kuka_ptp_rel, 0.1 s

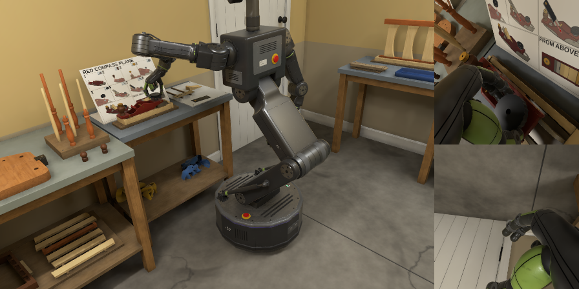R joints -11 26 -69 50 -68 -64 -11, 181 -362 434, 81 -59 4, 15 13 -98, 70, tips 15 5 124, 24 89 125, 6 90 126, -10 40 66, -22 39 60. L joints 111 49 -124 115 69 -94 135, 448 311 867, -1 0 -100, -34 -94 0, 47, tips 14 -17 124, 24 -78 125, 6 -79 126, -10 -43 56, -22 -42 51. Torso joints 342. Base. Camera -1033 1173 1443, 67 -57 -48, -68 -73 -7

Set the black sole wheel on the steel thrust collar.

R: GRIP(69.6)
L: PTP_REL {A1 0.87, A2 3.95, A3 -0.68, A4 2.64, A5 -4.52, A6 4.98, A7 -9.09}
L: GRIP(32.1)
